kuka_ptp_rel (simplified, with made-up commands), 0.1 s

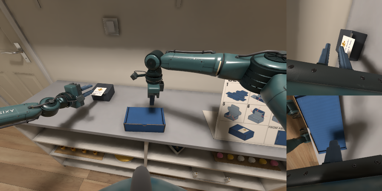R joints 100 18 -100 81 100 -85 -26, 503 -49 133, 0 0 -100, 100 -4 0, 0. L joints 89 67 -113 102 -39 -18 40, 609 288 143, 91 -35 -22, -22 4 -97, 22. Torso joints 323. Base. Camera 115 -1 483, 79 -1 -62, -1 -100 0

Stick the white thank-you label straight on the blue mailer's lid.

R: PTP_REL {A1 0.04, A2 0.16, A3 0.02, A4 0.22, A5 -0.01, A6 0.04, A7 0.07}
R: GRIP(0.4)
L: PTP_REL {A1 -5.45, A2 -1.29, A3 3.46, A4 -2.67, A5 -8.21, A6 -1.14, A7 6.05}
